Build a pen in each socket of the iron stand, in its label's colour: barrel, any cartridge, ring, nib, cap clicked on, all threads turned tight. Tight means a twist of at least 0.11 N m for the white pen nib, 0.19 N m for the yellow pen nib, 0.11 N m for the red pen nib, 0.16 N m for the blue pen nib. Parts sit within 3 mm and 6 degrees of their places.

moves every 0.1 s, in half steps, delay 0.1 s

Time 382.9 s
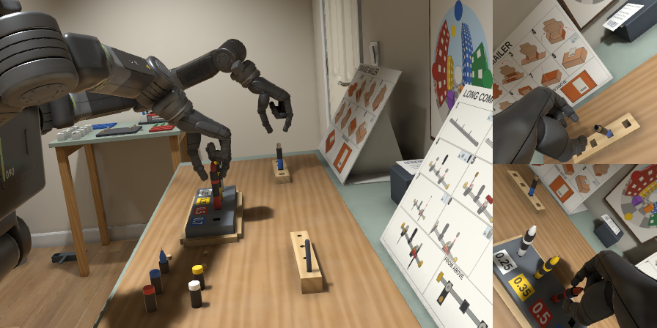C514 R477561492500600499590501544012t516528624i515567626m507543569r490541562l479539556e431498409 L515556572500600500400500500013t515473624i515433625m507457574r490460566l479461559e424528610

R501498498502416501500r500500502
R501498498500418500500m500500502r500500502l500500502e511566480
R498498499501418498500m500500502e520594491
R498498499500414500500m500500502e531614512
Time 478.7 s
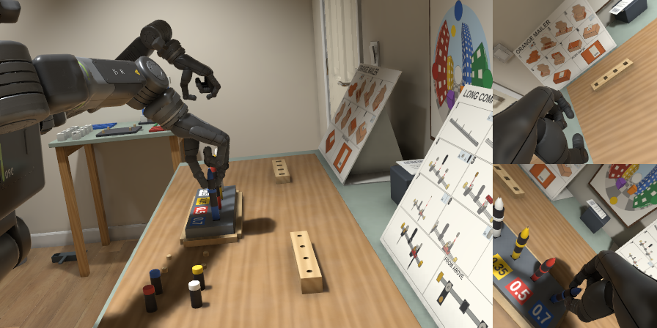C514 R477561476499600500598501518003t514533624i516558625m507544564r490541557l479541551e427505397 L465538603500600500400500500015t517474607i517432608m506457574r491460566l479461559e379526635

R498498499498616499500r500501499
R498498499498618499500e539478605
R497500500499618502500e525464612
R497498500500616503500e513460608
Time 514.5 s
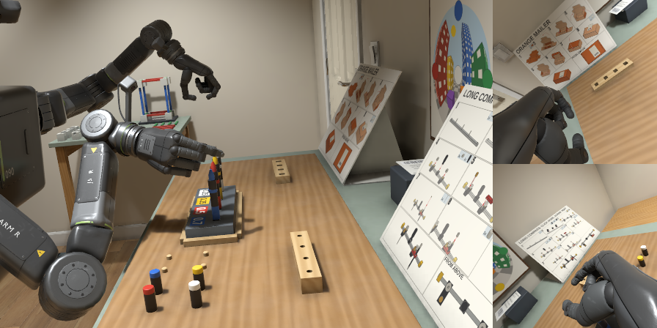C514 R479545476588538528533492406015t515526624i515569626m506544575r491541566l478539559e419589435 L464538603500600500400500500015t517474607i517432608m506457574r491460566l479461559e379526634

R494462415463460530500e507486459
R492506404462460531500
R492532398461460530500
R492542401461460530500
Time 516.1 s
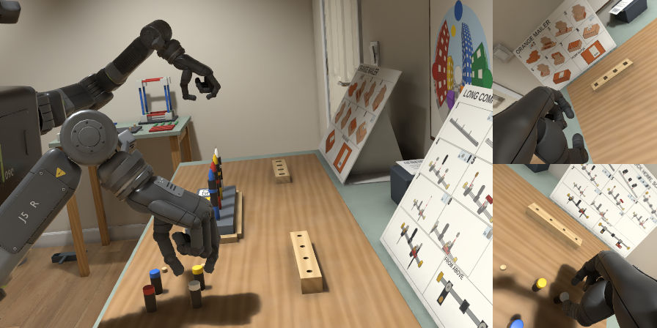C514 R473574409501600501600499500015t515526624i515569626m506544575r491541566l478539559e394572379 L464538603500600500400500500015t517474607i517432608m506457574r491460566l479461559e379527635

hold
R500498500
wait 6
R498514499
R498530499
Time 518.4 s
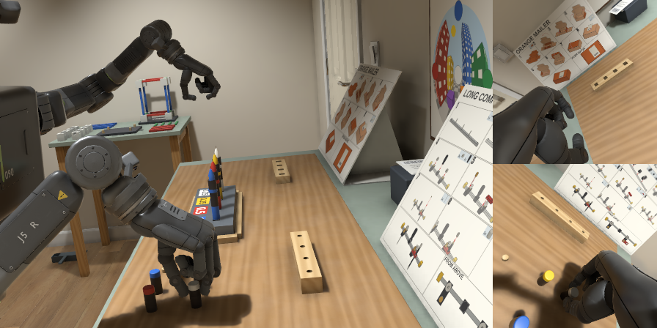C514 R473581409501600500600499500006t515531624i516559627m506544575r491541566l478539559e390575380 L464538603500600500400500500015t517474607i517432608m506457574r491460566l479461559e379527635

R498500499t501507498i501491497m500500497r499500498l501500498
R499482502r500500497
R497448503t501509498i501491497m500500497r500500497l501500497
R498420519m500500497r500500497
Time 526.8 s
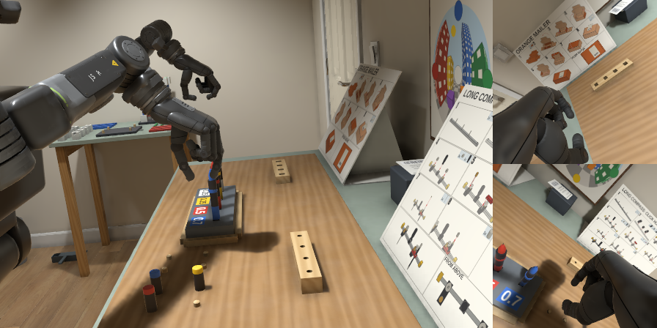C514 R475552455501600500600499500014t515527625i515567626m506544574r490540566l479539559e419521383 L465538603500600500400500500015t517474607i517432608m506457574r491460566l479461559e379527635

R492516391
R493526394
R493548407
R495570427
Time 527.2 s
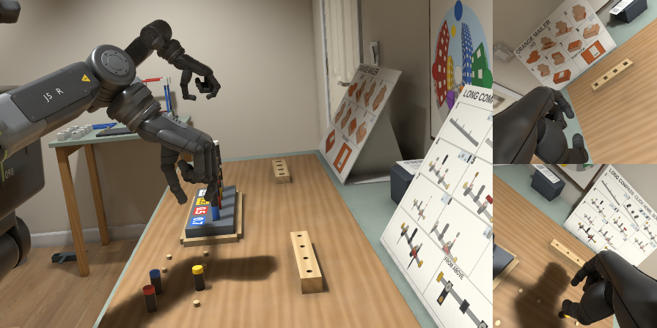C514 R474556433501600500600499500014t515527625i515567626m506544574r490540566l479539559e402525370 L464538603500600500400500500015t517474607i517432608m506457574r491460566l479461559e379526635

R498582452
R497574475
R498552490
R500524497500500500500
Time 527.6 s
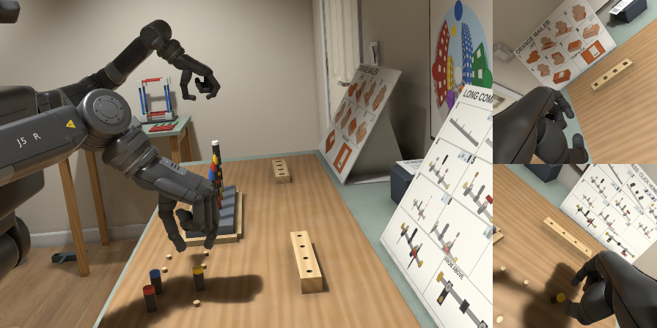C514 R473571422500600500600500500014t515527625i515567626m506544574r490540566l479539559e393530366 L464538603500600500400500500015t517474607i517432608m506457574r491460566l479461559e379527635

hold
hold
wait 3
R502498501
hold
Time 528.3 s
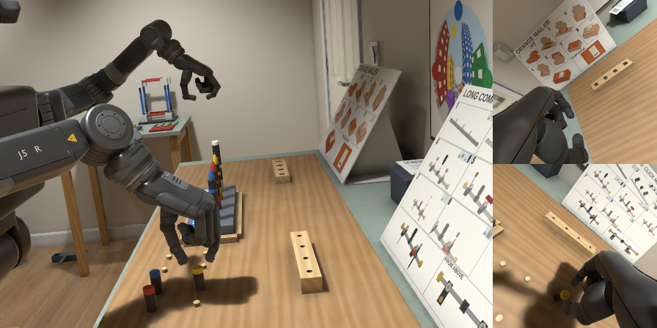C514 R473574422500600500600500500014t515527625i515567626m506544574r490540566l479539559e392531366 L464538603500600500400500500015t517474607i517432608m506457574r491460566l479461559e379527635

hold
hold
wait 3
R497516500
R497530500
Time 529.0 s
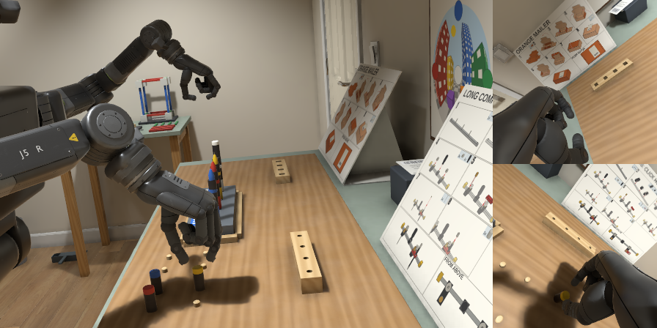C514 R474574422500600500600500500014t515527625i515567626m506544574r490540566l479539559e392531366 L464538603500600500400500500015t517474607i517432608m506457574r491460566l479461559e379527635

R497534500
R498526499
R498514499
hold
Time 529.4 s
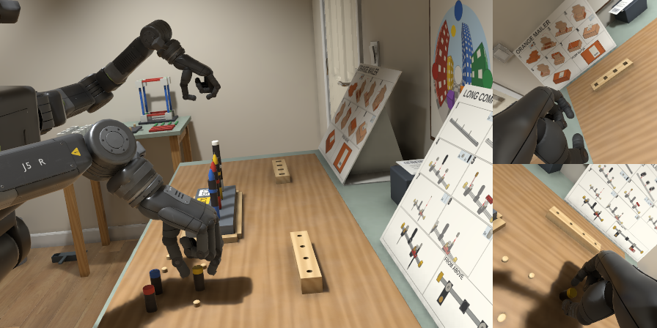C514 R473580422500600500600500500014t515527625i515567626m506544574r490540566l479539559e392533366 L464538603500600500400500500015t517474607i517432608m506457574r491460566l479461559e379527635

hold
Rt499504500i500495500
Rt500506500i501493500
Ri501493500
Rt500505500i501493500
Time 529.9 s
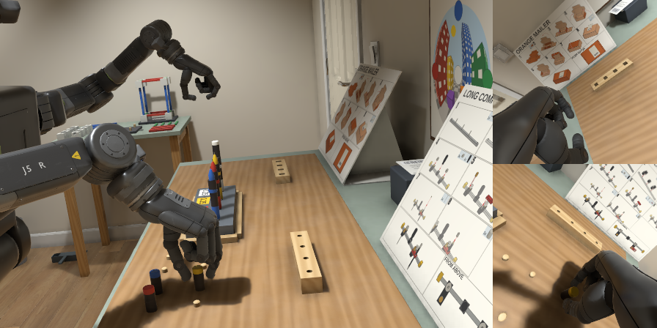C514 R473581422500600500600500500009t515530625i515563626m506544574r490540566l479539559e392533366 L464538603500600500400500500015t517474607i517432608m506457574r491460566l479461559e379527635

hold
Rt500505498i500494498m500500499
R498494499t501508497i501492496m500500497r500500497l500500497
R499466502
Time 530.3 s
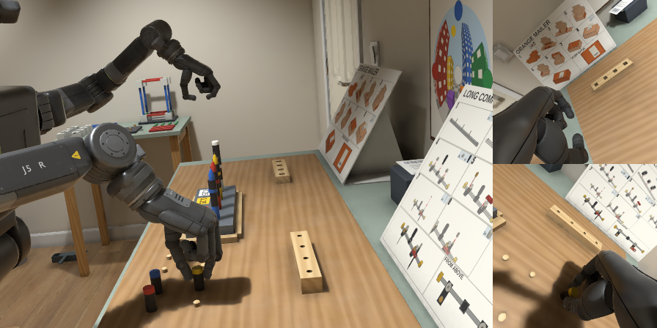C514 R473581422500600500600500500005t515532625i516559627m506544574r490540566l479539559e392533366 L464538603500600500400500500015t517474607i517432608m506457574r491460566l479461559e379527635

R501432506t501510498i502491498m500500497r500500497l501500497e509480502
R505408517i501491498m500500497r500500497l501501498e522472508
R508402532m500500497l501501498e539470516
R515408555m500500497r500500497l500500498e560468528
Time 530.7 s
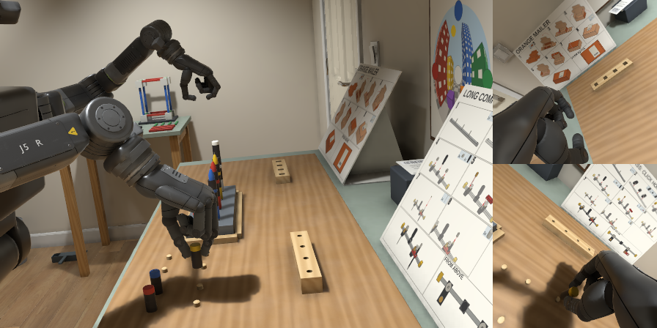C514 R474569423501600500600499500004t515533625i516559626m506544570r490540562l479540556e394530366 L464538603500600500400500500015t517474607i517432608m506457574r491460566l479461559e379527635

R520424575m500500497r500501497l500500498
R523448593
R525466602m500500497l500501498
R525476610
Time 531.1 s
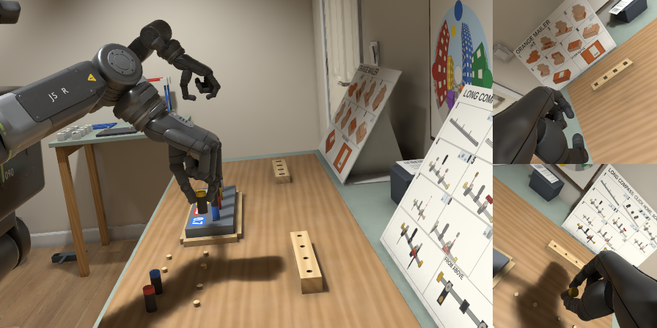C514 R477554437500600500600500500004t515533625i516559626m506544567r490541559l479540553e408524374 L464538603500600500400500500015t517474607i517432608m506457574r491460566l479461559e379527635

R519478610r500501499e582474576
R514478611e574472580
R508478609e566474581
R502480609e561476587
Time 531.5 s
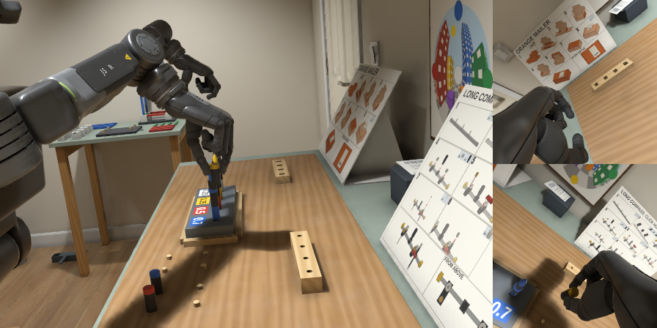C514 R481549460500600500600500500004t515533625i516559626m506544565r490541558l478541552e425519389 L465538603500600500400500500015t517474607i517432608m506457574r491460566l479461559e379527635

R498480608e554476589
R492476609e547474594
R486480610e540476597
R483480607e533478596
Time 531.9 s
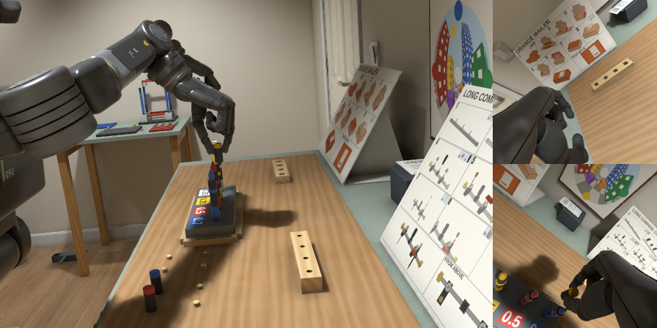C514 R481545483500600500600500500004t515533625i516559626m506544565r490542558l478541552e436514408 L465538603500600500400500500015t517474607i517432608m506457574r491460566l479461559e379527635

R483486601e526480595
R486502581e518490576
R489516555
R494514526
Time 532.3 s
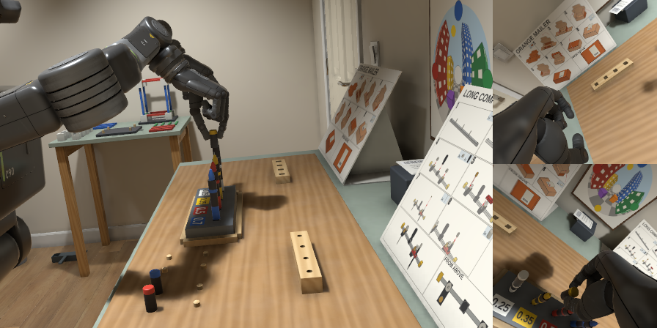C514 R478543504500600500600500500004t515533625i516559626m506544565r490542558l478541552e441510426 L465538603500600500400500500015t517474607i517432608m506457574r491460566l479461559e379526635

R497504507
hold
hold
hold
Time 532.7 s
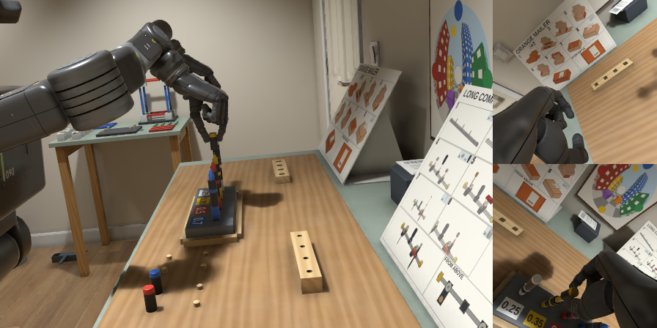C514 R478546508500600500600500500004t515533625i516559626m506544565r490542558l478541552e442511429 L465538603500600500400500500015t517474607i517432608m506457574r491460566l479461559e379526634

hold
hold
hold
R497498495
hold
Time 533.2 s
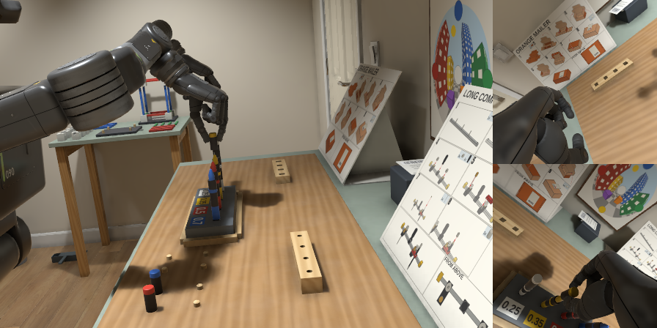C514 R478546508500600500600500500004t515533625i516559626m506544565r490542558l478541552e442511429 L465538603500600500400500500015t517474607i517432608m506457574r491460566l479461559e379526634

R497498497
hold
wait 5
R498500496
R498502496
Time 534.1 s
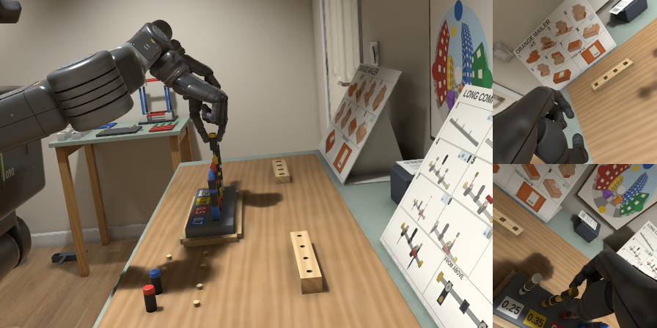C514 R477546508500600500600500500004t515533625i516559626m506544565r490542558l478541552e442511429 L465538603500600500400500500015t517474607i517432608m506457574r491460566l479461559e379526634

R498506496
R497508497
R497510497
R497510497
